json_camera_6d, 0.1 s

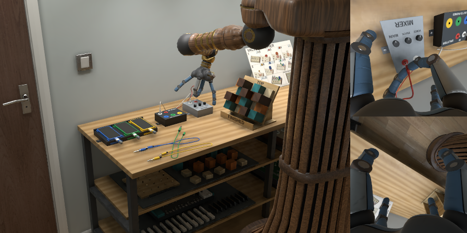R 891 -285 2314, 1 92 39, -93 15 -34, 195, tips 0 -110 179, 109 0 179, 0 109 179, -109 0 179. L 121 -116 2462, -29 94 17, -30 8 -95, 4, tips 0 11 163, 115 0 177, 0 -13 163, -126 0 172. Base. Camera 938, -1 -92 -39
{"right": {"position": [0.891, -0.285, 2.314], "rotation": [0.376, 0.360, -0.854, -0.927, 0.154, -0.343], "gripper": 0.195, "thumb": [0.000, -0.110, 0.179], "index": [0.109, 0.000, 0.179], "middle": [0.000, 0.109, 0.179], "ring": [-0.109, 0.000, 0.179]}, "left": {"position": [0.121, -0.116, 2.462], "rotation": [0.909, 0.329, -0.257, -0.296, 0.075, -0.952], "gripper": 0.004, "thumb": [0.000, 0.011, 0.163], "index": [0.115, 0.000, 0.177], "middle": [0.000, -0.013, 0.163], "ring": [-0.126, 0.000, 0.172]}, "base": [0.000, 0.000, 0.000]}

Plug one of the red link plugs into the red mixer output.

{"right": {"position": [0.890, -0.285, 2.314], "rotation": [0.376, 0.359, -0.854, -0.927, 0.155, -0.342], "gripper": 0.195, "thumb": [0.000, -0.110, 0.179], "index": [0.109, 0.000, 0.179], "middle": [0.000, 0.109, 0.179], "ring": [-0.109, 0.000, 0.179]}, "left": {"position": [0.120, -0.109, 2.466], "rotation": [0.909, 0.330, -0.257, -0.297, 0.077, -0.952], "gripper": 0.000, "thumb": [0.000, 0.004, 0.158], "index": [0.114, 0.000, 0.177], "middle": [0.000, -0.001, 0.154], "ring": [-0.120, 0.000, 0.175]}, "base": [0.000, 0.000, 0.000]}
